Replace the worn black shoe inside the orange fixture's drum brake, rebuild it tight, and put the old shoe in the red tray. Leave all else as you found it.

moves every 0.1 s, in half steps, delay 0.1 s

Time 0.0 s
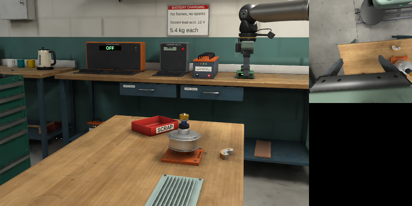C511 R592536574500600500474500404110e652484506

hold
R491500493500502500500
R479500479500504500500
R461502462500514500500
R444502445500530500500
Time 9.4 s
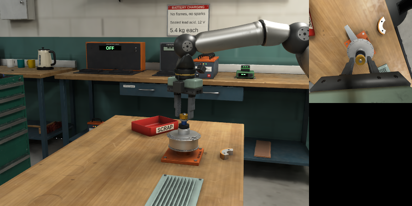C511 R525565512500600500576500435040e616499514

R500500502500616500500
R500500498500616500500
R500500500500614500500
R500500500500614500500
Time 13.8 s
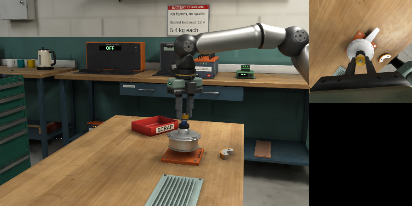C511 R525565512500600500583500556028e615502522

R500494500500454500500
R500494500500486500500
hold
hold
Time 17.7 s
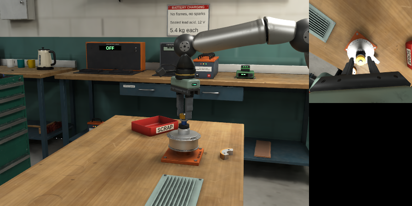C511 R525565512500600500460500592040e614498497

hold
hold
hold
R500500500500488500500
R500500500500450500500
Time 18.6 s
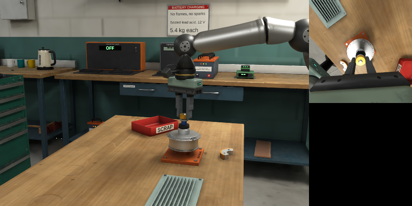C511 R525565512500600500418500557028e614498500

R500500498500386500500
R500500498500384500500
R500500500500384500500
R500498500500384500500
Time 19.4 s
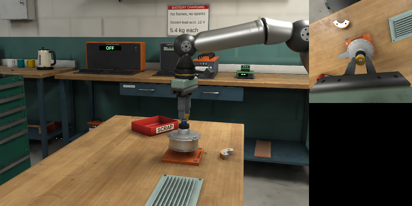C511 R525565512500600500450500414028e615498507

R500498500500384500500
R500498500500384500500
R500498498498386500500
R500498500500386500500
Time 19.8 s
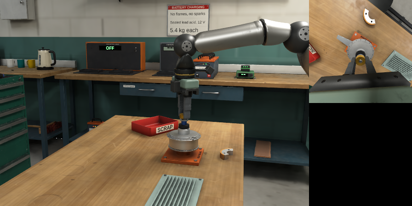C511 R525565512500600500546500411028e615499512

R500498500500384500500
R500496500500384500500
R500496500500386500500e499510530
R500496500500386500500
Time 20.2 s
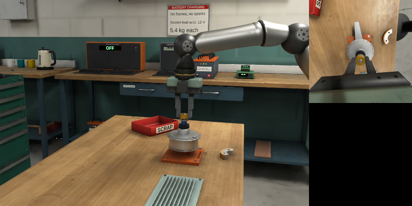C511 R525565512500600500598500479028e615500517

R500496500498386500500
R500496500500390500500
R500496500500402500500
R500496500500444500500
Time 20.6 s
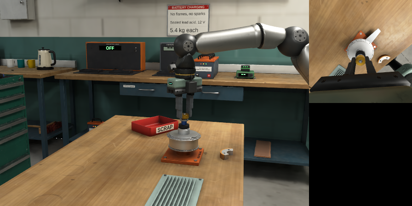C511 R525564512500600500579500561028e615503523

R500496500500482500500
hold
hold
R500500500
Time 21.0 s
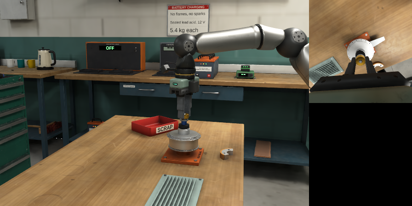C511 R525564512500600500561500579028e615504525

hold
hold
hold
R500500500500500500512
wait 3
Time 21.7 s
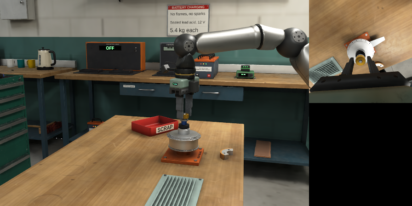C511 R525564512500600500561500579040e615504525

R500500500500506500500
R500498500500542500500
R500498500500582500500
R500498498500604500500
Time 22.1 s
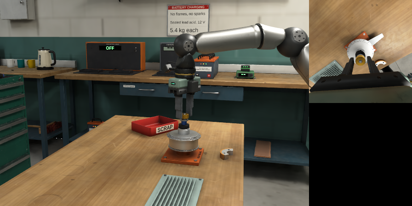C511 R525564512500600500577500563040e615503524

R500498498500614500500
R500500500500616500500
R500500500500616500500
R500500500500614500500
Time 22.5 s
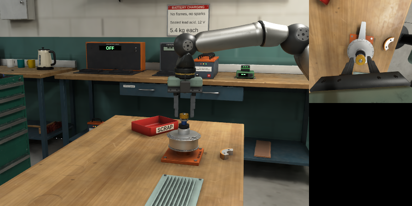C511 R525564512500600500598500482040e615500518

R500500500500614500500
R502500500500614500500
R500502500500614500500
R500500500500616500500e498498486
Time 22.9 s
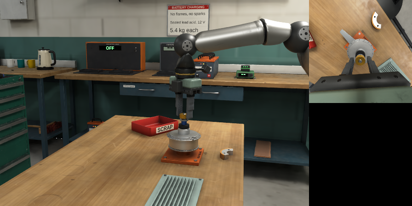C511 R525564512500600500558500419040e616499512

R500500500500616500500
R500500500500616500500
R500500500500614500500
R500500500500614500500
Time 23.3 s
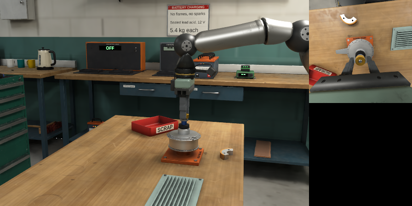C511 R525564512500600500463500407040e615498508

R500500500500614500500
R500500500500616500500
R500500500500616500500
R500500498500614500500
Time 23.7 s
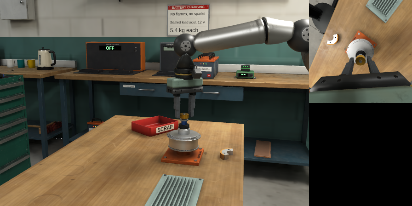C511 R525564512500600500405500470040e615498504

R500502500500614500500
R500502500500616500500
R500500500500616500500
R500500500500612500500
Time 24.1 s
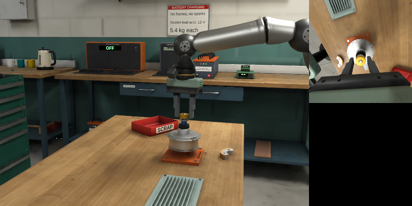C511 R525565512500600500416500554040e614498499

R500500500500602500500e499498492
R500500500500564500500
R500500500500524500460
hold
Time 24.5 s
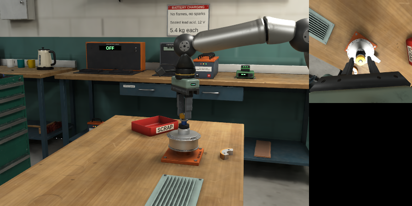C511 R525565512500600500462501593040e614497497

R500500500
hold
R500500500500494500500
R500500500500458500500
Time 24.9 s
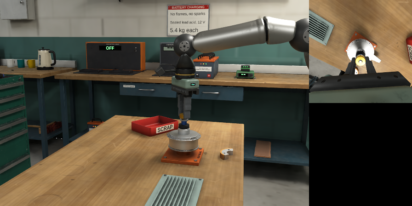C511 R525565512500600500463500593028e614497497

R500500500500416500500
R500500500500394500500
R500500500500388500500
R500500500500386500500
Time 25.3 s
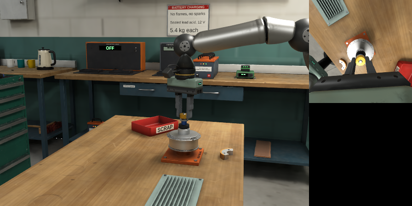C511 R525565512500600500414500552028e614497499

R500500500500386500500
R500498500500384500500
R500498500500384500500
R500498500500386500500
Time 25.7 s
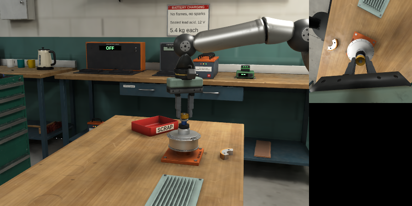C511 R525565512501600500406501467028e615497503

R500498500498386500500
R500498500498384500500e502504525
R500498500500384500500
R500498500500384500500
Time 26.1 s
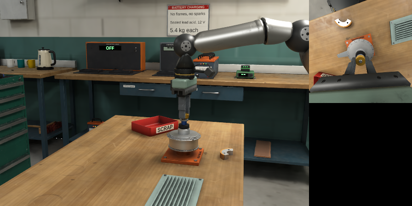C511 R525564512500600500466500406028e615498507

R500498500498386500500
R500498500498386500500
R500498498500384500500
R500496498500384500500
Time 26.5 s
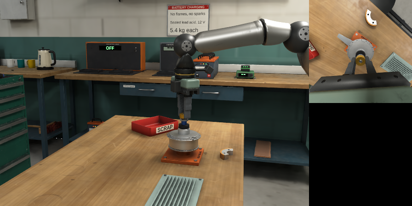C511 R525564512500600500541500409028e615499511

R500496498498386500500e500508528
R500496498498384500500
R500496498498384500500
R500496498498386500500
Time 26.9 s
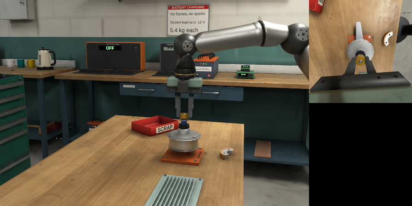C511 R525564512500600500599500486028e615500517

R500496498500386500500
R500496498500388500500
R500496498498398500500
R500496498498434500500
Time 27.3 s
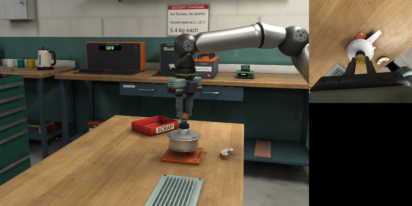C511 R525564512500600500582500558028e615502522

hold
R500496498500496500500
hold
R500500500
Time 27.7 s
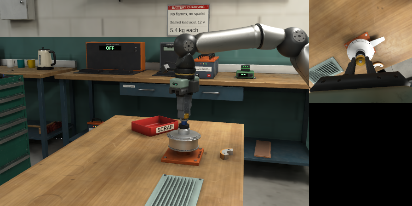C511 R525564512500600500561500579028e615503524

hold
hold
hold
R500500500500500500512
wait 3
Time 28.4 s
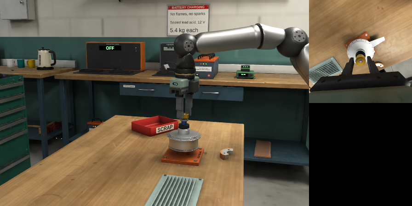C511 R525564512500600500561500579040e615503524

R500500500500502500500
R500498500500534500500
R500498500500576500500
R500498498500602500500
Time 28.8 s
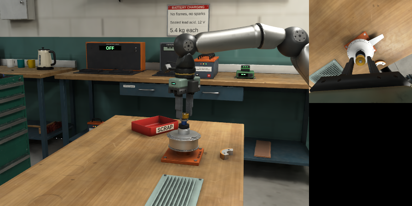C511 R525564512500600500575500566040e615503523

R502498500500612500500
R500500500500614500500
R500500498500614500500
R500500500500616500500
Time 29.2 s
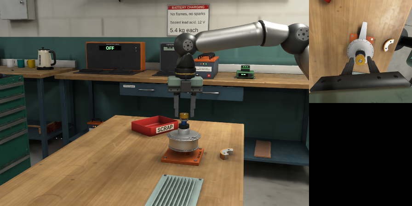C511 R525564512500600500600500498040e616500517

R500500500500616500500
R500500500500614500500
R500500500500614500500
R500500500500616500500
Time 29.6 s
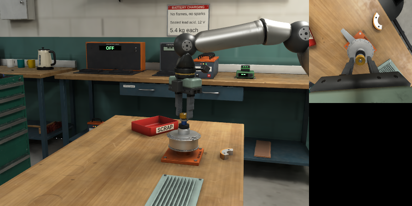C511 R525564512500600500553500415040e616499512

R500502500500616500500e498498488
R500500500500614500500
R500500500500614500500
R500500500500616500500
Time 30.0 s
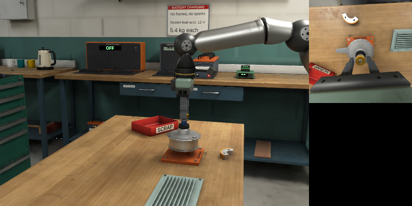C511 R525564512500600500478500402040e615498508

R500500500500614500500
R500500500500614500500
R500500500500616500500
R500500500500614500500
